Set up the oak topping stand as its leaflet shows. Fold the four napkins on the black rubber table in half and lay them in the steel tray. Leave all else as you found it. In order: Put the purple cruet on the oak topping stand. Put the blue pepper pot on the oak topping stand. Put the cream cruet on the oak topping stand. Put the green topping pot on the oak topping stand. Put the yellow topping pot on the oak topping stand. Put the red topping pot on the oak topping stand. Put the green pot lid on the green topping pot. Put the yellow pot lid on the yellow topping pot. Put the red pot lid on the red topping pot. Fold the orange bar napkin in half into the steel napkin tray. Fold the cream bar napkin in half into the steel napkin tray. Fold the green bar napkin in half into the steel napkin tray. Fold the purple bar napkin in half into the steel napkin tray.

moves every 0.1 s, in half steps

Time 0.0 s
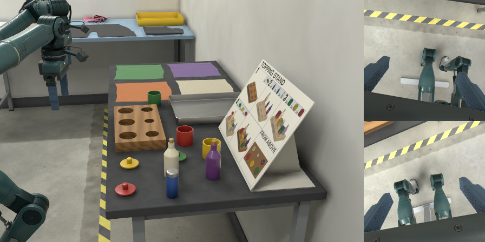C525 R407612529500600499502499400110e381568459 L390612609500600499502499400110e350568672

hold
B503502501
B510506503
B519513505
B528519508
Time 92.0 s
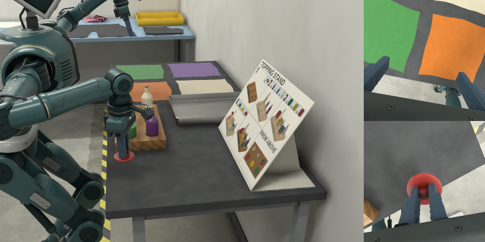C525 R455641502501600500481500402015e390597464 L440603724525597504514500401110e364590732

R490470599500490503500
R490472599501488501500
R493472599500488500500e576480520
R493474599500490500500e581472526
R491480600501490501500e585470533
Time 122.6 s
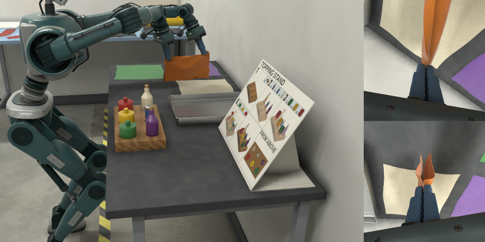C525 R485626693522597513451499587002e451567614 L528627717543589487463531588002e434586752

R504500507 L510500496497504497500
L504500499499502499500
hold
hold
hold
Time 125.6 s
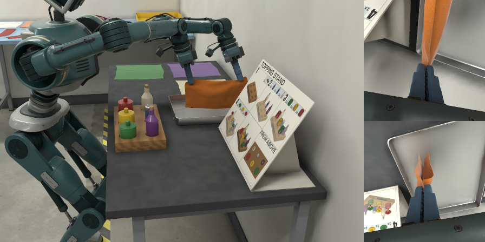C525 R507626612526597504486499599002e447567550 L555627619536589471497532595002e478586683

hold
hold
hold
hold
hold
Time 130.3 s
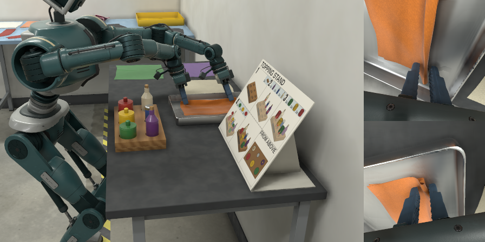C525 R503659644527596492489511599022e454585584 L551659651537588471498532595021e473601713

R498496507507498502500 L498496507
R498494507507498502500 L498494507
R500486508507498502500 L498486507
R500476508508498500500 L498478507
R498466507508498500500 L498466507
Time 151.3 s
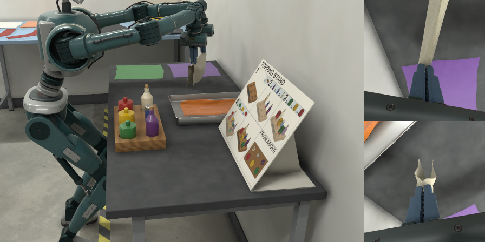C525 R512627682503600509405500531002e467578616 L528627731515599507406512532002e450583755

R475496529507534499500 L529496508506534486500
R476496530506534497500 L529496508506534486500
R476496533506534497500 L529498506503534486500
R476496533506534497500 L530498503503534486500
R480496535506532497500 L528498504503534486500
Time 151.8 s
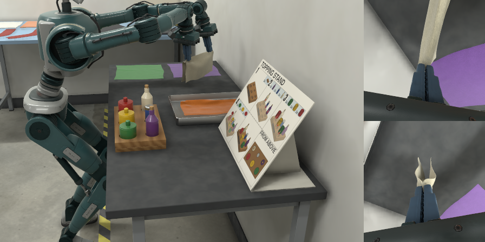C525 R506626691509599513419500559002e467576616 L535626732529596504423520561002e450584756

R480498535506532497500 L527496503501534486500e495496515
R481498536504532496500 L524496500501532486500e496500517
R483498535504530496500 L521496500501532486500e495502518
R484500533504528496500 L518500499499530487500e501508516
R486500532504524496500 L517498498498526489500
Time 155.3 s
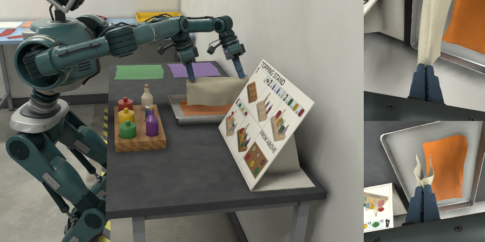C525 R508625614526596505483499599002e451571551 L557625623537589472496532595002e477587685

B502489490
B501495495
hold
hold
hold
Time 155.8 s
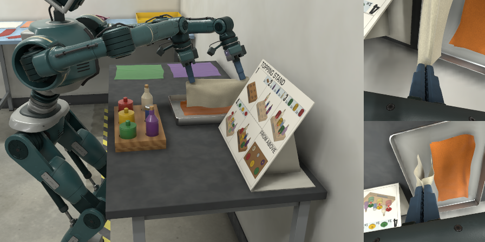C525 R508625611526596505485499599002e449571547 L557625619537588471497532595002e478587680

hold
hold
hold
R500500500500500500500 L500500500500500500500
hold
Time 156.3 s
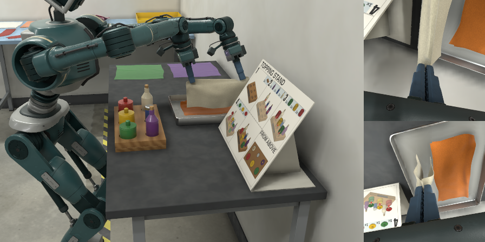C525 R508625610526596504485500599002e449571547 L557625619536589471497532595002e478587680

hold
hold
hold
hold
hold
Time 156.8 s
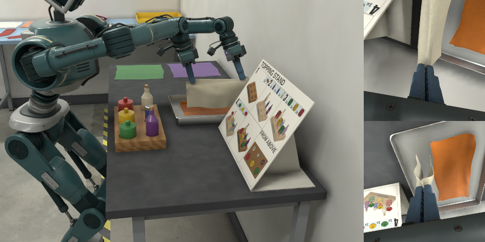C525 R508625610526596504485500599002e449571547 L557625619536589471497532595002e478587680

hold
hold
hold
hold
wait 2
R498506504 L499506501
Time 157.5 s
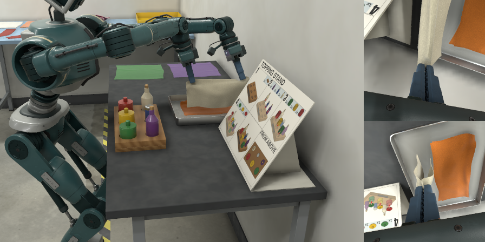C525 R508625610526596504485500599002e449571547 L557625619536589471497532595002e478587680

R497514508 L497514503500500500500
R497524514499502501500 L495522507500502500500
R498530518 L495528510
R498532521500502500500 L495530513499502499500
R496532520500502500500 L495532513
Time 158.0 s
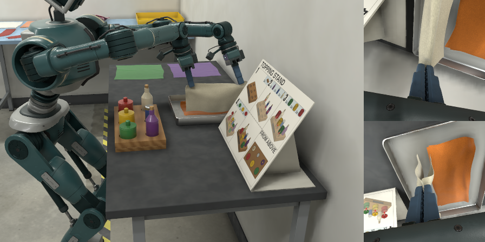C525 R508631614526597504486500599002e451574550 L556631621537588471499532595002e479590685

R496530520 L495530518500500500500
R496530522499500501500 L496528522
R496530525497500500500 L496528525
R497528527 L496530528
R496528531497500500500 L496528528
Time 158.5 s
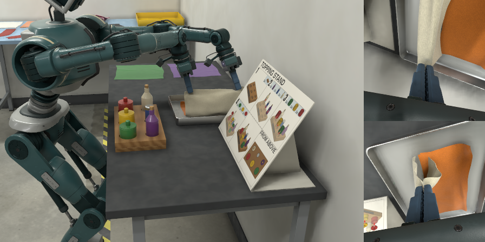C525 R507639620526597502487502599002e453577555 L555639627537588471499532595002e478595692

R496528531496500498500 L494528529
R496528531496500498500 L496526531
R494526529496502498500 L496526531
R496526528 L497526527
R496524525496502501500 L497524527
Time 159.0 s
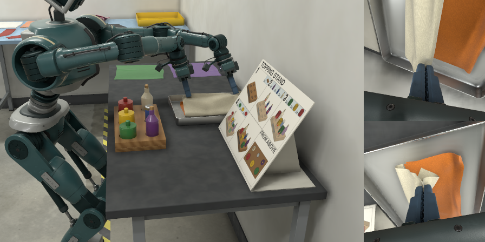C525 R505646629527596498487505599002e455580564 L554646635536588470499532595002e477599700

R496524525494500500500 L497524527e493506522
R496522528496500498500 L496524528500498500500e493502525
R496522525496502498500 L496522525
R496522522494502500500 L496520525
R496516522 L498516524
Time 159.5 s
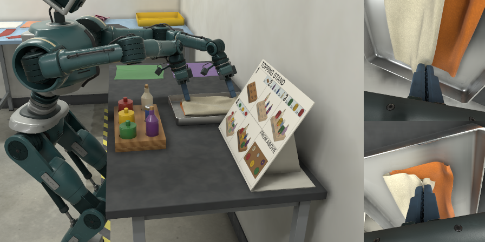C525 R505652635527596494489509599002e456584573 L553652641537588471498532595002e475601706

R496518522496500498500 L498520521
R498518521496502498500 L498518518
R498516518497502500500 L496516520
R497514514 L496514517
R498510510497500500500 L500510511
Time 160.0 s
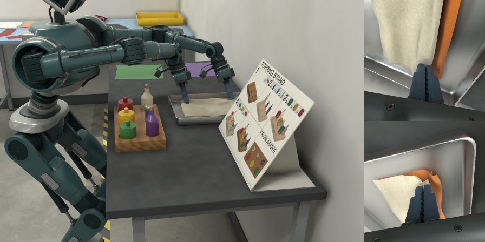C525 R504657640527596491489513599002e456587580 L552657647537588471498532595002e473603710

R498506507 L500504506
hold
R500500500 L500500500
hold
hold
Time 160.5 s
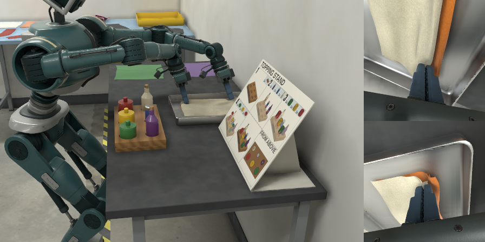C525 R504657641528596490489514598002e455587581 L552657648537588471498532595002e473603711

hold
R499500501503500500528 L500500500500500500528
R500498503 L500500503
R500498506504498502500 L500498506
R500496508507498502500 L498496507
R500496506508498500500 L498496507
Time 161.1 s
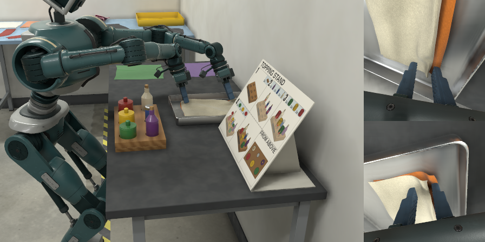C525 R503657643527596493488510599030e456588580 L552657649537588471498532595029e473603712

R500494506508498500500 L498494507
R498486507507498502500 L500486508
R497476508507498502500 L500476508
R498464507507498502500 L500466506
R500456506507498502515 L498456504500502500515
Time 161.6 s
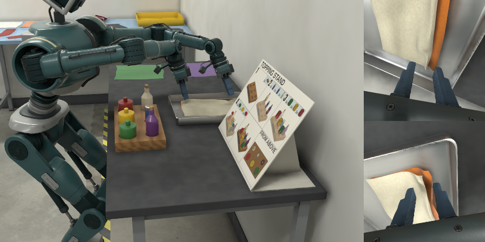C525 R503652644526597501487503599030e456586577 L551652651537588471498532595030e472601713

R500454506506498500500 L498452504
R498456507 L498456507
R496460504501496501500 L494462508501496501500
R492464500501494501500 L490464509501492501500
R486466494500490503500 L484466512503488503500
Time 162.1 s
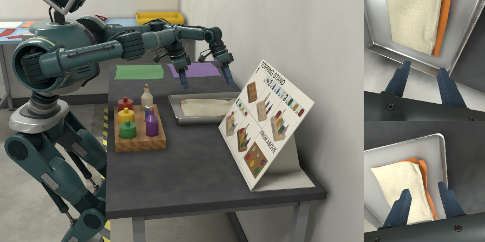C525 R502640645525597504483500599045e455580576 L550641653537589472496532595045e471597715

R481466491500484503500 L478464515504484504500
R477466486500480503500 L469466520504478507500e491472517
R474468480498478504500 L462466521505474509500e486472521
R470468479497474506500 L457468521504472510500e488476519
R468468477497470506500 L454470523504470510500e486478521
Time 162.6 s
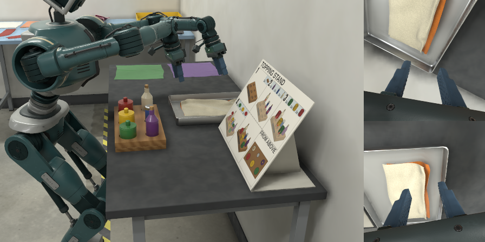C525 R496631641521598508465500594045e454576568 L541631658536592483474528593045e469590720

R467472476498470507500 L449472525505468512500e486478518
R469474475498470507500 L445474523505468512500
R470476476497470506500 L444476522504468513500
R473480479496470504500 L444478522502468514500
R474484480494470505500 L445482520501470513500
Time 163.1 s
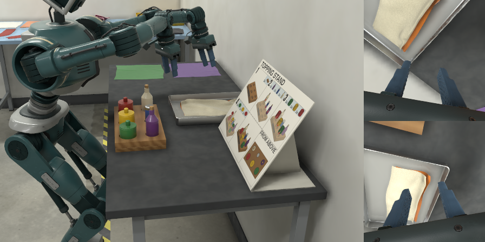C525 R487625635513599510440500580045e453574559 L527624664529596495445521581045e465585725

R478486482495472507500 L448488518502472511500
R479488484497474506500 L448490518502472511500
R479492484496474504500 L447490516500472511500
R478494485496472504500 L443492517498470513500e482492522
R477492486496470504500 L440494520498470513500e482490519
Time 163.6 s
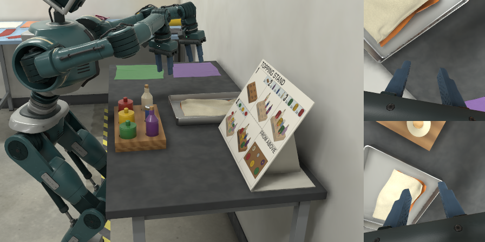C525 R482622630506599508422500562045e452573555 L512622669520598502424514563045e461584729

R478492485494470503500 L437494517498470513500
R479494486494470503500 L436494516498470513500
R481494488494470503500 L434492514498468513500
R483496491494472503500 L437494511498470513500
R485496492494474503500 L442496510497474511500
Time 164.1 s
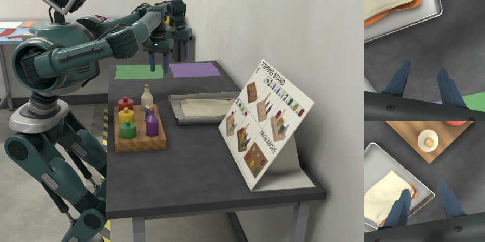C525 R476620627502600504408500538045e451573554 L495620673508600503408506539045e456583735

R486496494494474503500 L446496509495476510500
R487496495494478503500 L452496506495478507500
R490498495496482501500 L462498505495482507500
R494498497499488501500 L473500503497488506500
R496500498499492501500 L483500502498492504500
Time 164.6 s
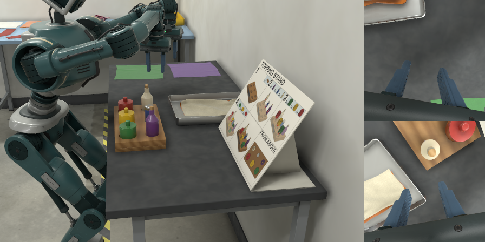C525 R473619626500600501402500521045e451573554 L484619675501600500402501521045e452584740

hold
hold
hold
hold
L500500500 B499502501
B499505503
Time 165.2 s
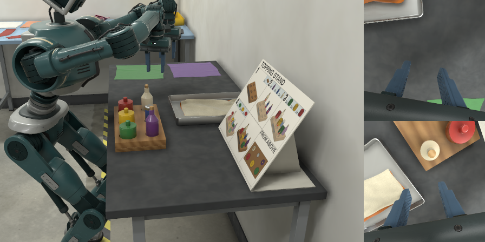C525 R473619626499600500402499519045e451573554 L483619675500600500402500519045e451584741

B498509505
B496513507
B495517510
B494520512
B494523513
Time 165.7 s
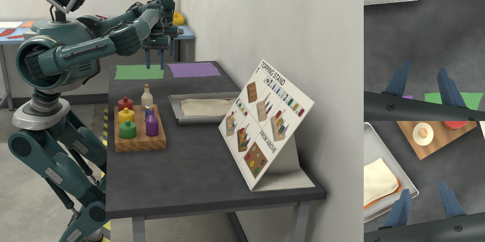C525 R472619637499600500401499516045e453573564 L480619686500600500401500516045e447584750

L500500500 B493526514
B492528516
B490531518
B490533519
B490535520
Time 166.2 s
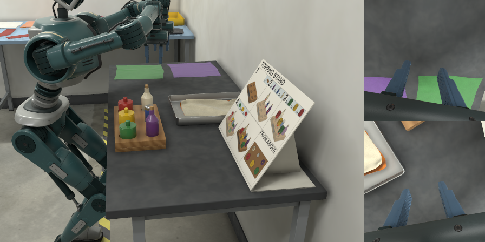C525 R470619659500600500400499510045e455573585 L475619709500600500401500510045e438584771

B489536521
B489538522
B489539523
B488539523
B488538522
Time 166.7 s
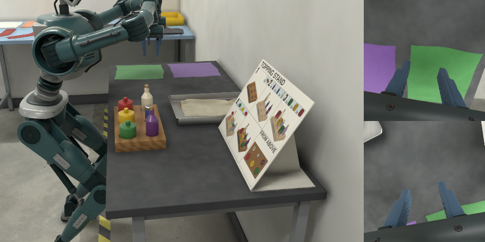C525 R465619687499600500400499501045e456573613 L466619738500600500400500502045e423584796

R499498499 B488538522
B489538522
B489537521
B490536520
B490534520
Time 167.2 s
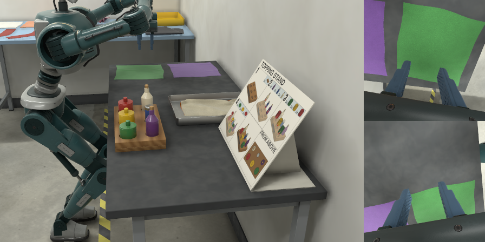C525 R457619715499600500400499493045e454573640 L454619765500600500400500494045e407584820

B491531519
B491529517
B492527515
B493524513
B494520512
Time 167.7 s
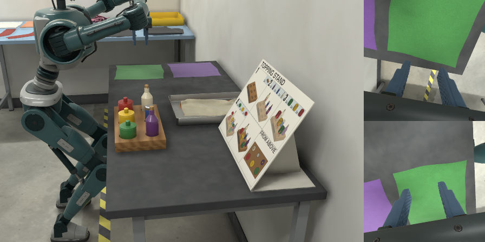C525 R450619736500600500401500487045e452573661 L443619786500600500401500488045e393584838

B495517510
B496514508
B498510506
B499506504
hold
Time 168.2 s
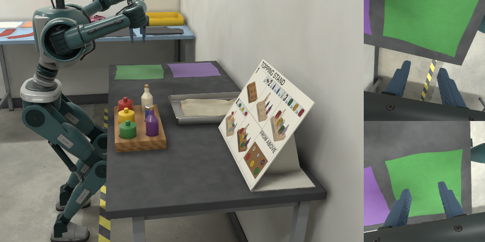C525 R446619745500600500401500485045e450573670 L439619794500600500401500485045e387584845

hold
hold
R500522497 L503522497
R499546496500502500500 L506546497500502500500
R502572493500504500500 L509572495500504500500
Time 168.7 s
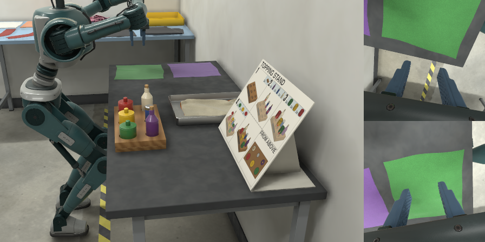C525 R446624744499600500401499485045e451575669 L439624794500600500401500485045e387586845

R500590492500506500500 L510590493500504500500
R499600490500506500500 L512600495500504500500
R500600492500506500500 L512602495500504500500
R502600493500504500500 L509600495500504500500e509526498
R500598494500504500500 L506596495500504500500
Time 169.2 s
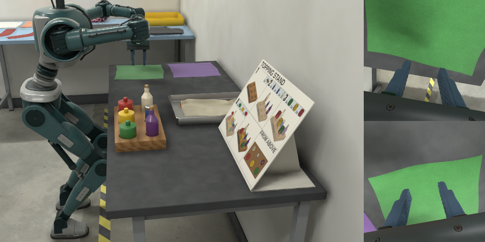C525 R446650742500600500401500490045e454588667 L442650792500600500401500489045e389595845

R500576497501504499500 L504576499500504500500
R500550500 L500550500
R500522500 L500522500
hold
R500500500 L500500500
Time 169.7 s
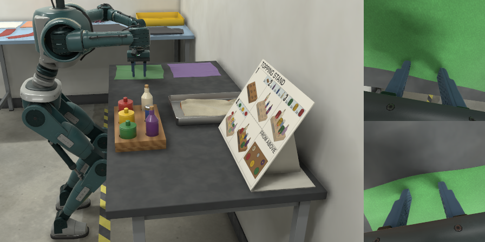C525 R446662741500600500400500492045e454594667 L442662792499600500400499491045e390598845

hold
L500500500
R500502500 L500502500
R500506500 L500506500
R500506500 L500508500
R500506500 L500506500
R500506500 L500506500
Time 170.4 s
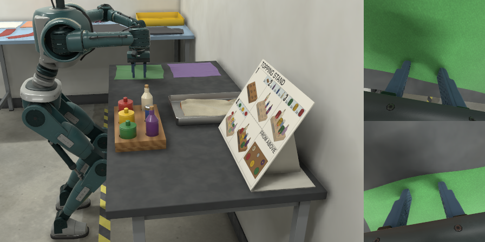C525 R446663741500600500400500491045e454595667 L442663792499600500400499491045e390599845

R500506500 L500506500
R500506500 L500506500
R500506500 L500508500
R500508500
hold
hold
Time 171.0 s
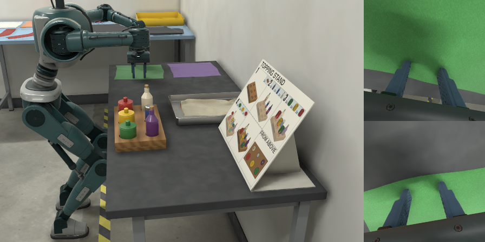C525 R446663741501600500400501491045e454595667 L442663792500600500400500491045e390599845

R500506500499500501492 L500506500500502500492
hold
hold
R497504500
R497504500501500501493 L500504500500500503494
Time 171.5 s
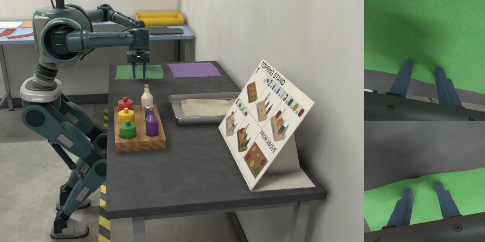C525 R446663741500600500400500491034e454595668 L442663792501600500400501492034e390599845

hold
R500506500
hold
R500506500499500501494 L499506501500500500493
hold
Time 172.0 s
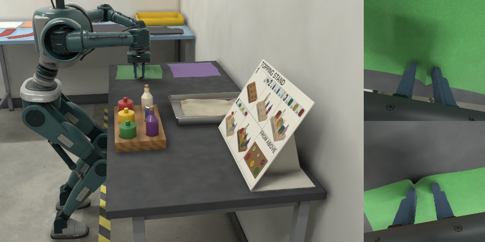C525 R447663741500600500400500492027e454595668 L442663792501600500400501492026e390599845

R497504500
hold
R497506500500500500493 L497506500500500503494
hold
L497504500
hold
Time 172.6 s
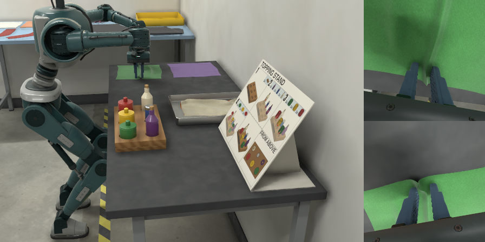C525 R446663741501600500400501491020e454595668 L442663792500600500400500492020e390599845

R500504500501500501493 L497506500500500500493
hold
hold
R499506499 L499506501
R499506499499500501496 L499506501500500503495
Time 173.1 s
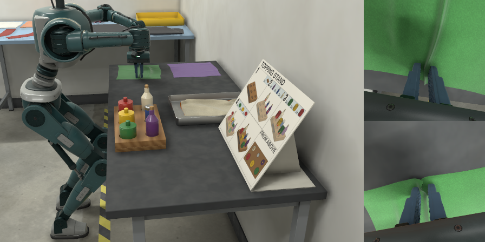C525 R446663741500600500400500491011e454595667 L442663792501600500400501492010e390599845

hold
hold
hold
R500506500500500500497 L499504501500500500497
hold
L500506500500500500503
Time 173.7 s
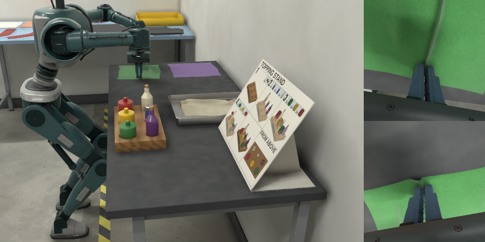C525 R446663741501600500400501491006e454595668 L442663792500600500400500492004e390599845

R500500500 L500500500
hold
hold
hold
hold
R500502500500500500495 L501502501500500500495
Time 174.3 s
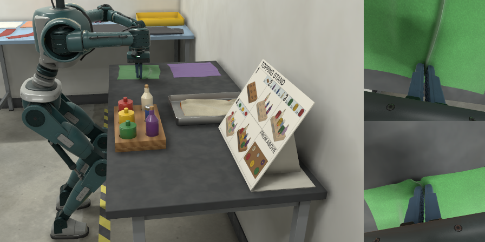C525 R446663741500600500400500491005e454595668 L442663792500600500400500492005e390599845

hold
hold
hold
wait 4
R503492500 L500492500
R503482500 L500482500
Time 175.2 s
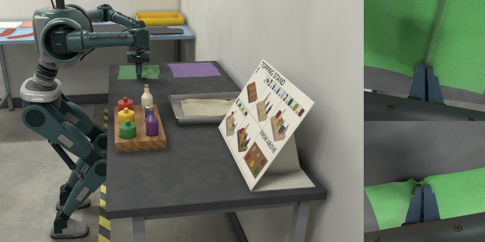C525 R446663742500600500400500491002e454595668 L442663792500600500400500492002e390599845

R503466500 L501466499
R500452500 L501452499
R501438501 L503438500
R503432500 L503432500
R504430502 L504430499
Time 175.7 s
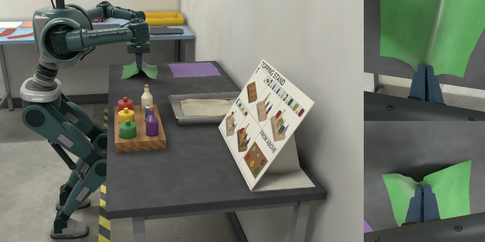C525 R447649742500600500400500491002e454588667 L443649792501600500400501492002e390595845

R504430502 L504430499
R504434502 L504434499
R504442502 L504440499e503472497
R506454503 L506452500
R507466502 L506466500
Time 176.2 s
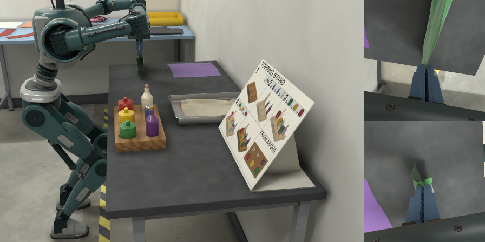C525 R448634742500600500400500492002e453581667 L444634792501600500400501492002e391589844

R507476502500502500500 L510478499500502500500
R508486500501504499500 L514486498500504500500
R511490498501506499500 L523488498501506499500
R516490496503510500500 L531490499503510497500
R517490495503514500500 L540490496503514494500
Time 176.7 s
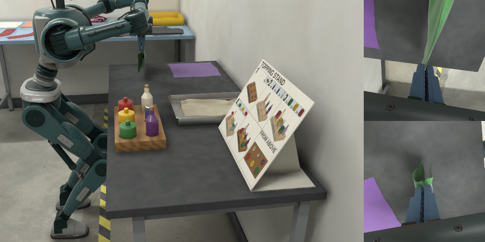C525 R451628742500600501400500496002e452579666 L449628791501600502400501496002e395587841

R517490495503516500500 L546492493505516493500
R520490495504520499500 L551492491507518493500
R522492494506522500500 L558492490507522493500
R523492493506524500500 L564492487506524492500
R524492494506524500500 L567492487505526490500
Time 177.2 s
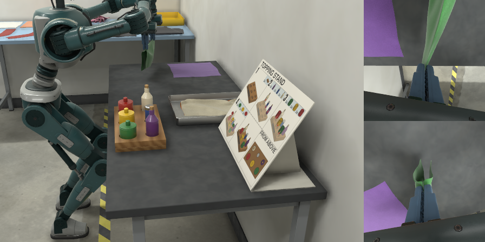C525 R456626740501600505401500515002e452578663 L464626789508600506401507515002e405585835

R526492495506526497500 L570492485506528489500e537490469
R527494497506528497500 L573492482506530489500e535488468
R530494497506530497500 L576492479505530487500
R530494497506530497500 L576494479505530487500
R530492500506530497500 L576494479505532487500
